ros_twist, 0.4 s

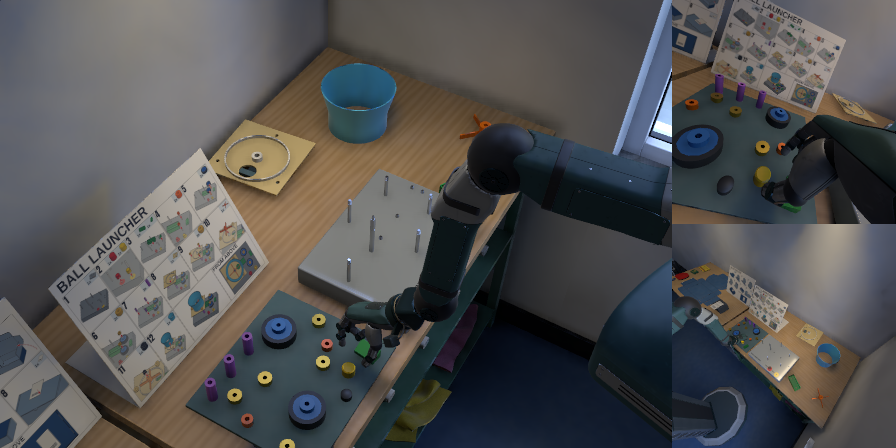R 531 263 908, -2 31 -95, 100 6 -1, 30, tips 15 16 124, 15 78 125, 6 44 74. Base. Camera -129 884 2249, 51 -44 -74, -65 -76 0

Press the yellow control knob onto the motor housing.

twist: {linear: {x: 0.000, y: 0.022, z: -0.032}, angular: {x: 0.00, y: 0.01, z: 0.04}}
gripper: {position: 0.030}
thumb: {thumb_x: 0.000, thumb_y: 0.000, thumb_z: 0.000}
index: {index_x: 0.000, index_y: 0.000, index_z: 0.000}
middle: {middle_x: 0.000, middle_y: 0.000, middle_z: 0.000}
cmd_vel: {linear: {x: 0.000, y: 0.000}, angular: {z: 0.000}}
